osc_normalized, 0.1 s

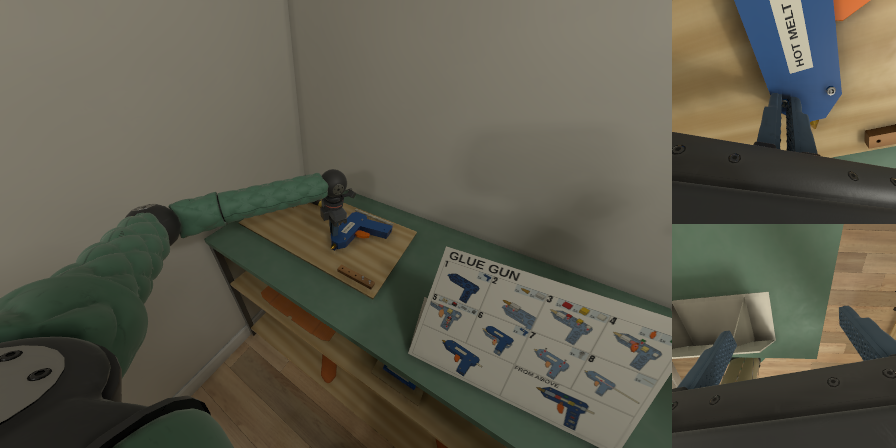R 645 -560 1167, 0 0 -100, 0 -100 0, 110. L 788 271 855, 0 0 -100, -69 -72 0, 8. Base. Head 20 40. Camera 142 26 1481, 71 26 -65, 34 -94 0

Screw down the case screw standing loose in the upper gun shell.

[0.000, 0.000, 0.000, 0.000, 0.000, 0.000, -1.00, 0.000, 0.000, 0.000, 0.000, 0.001, -0.331, 0.91, 0.000, 0.000, 0.000, 0.000, 0.000]
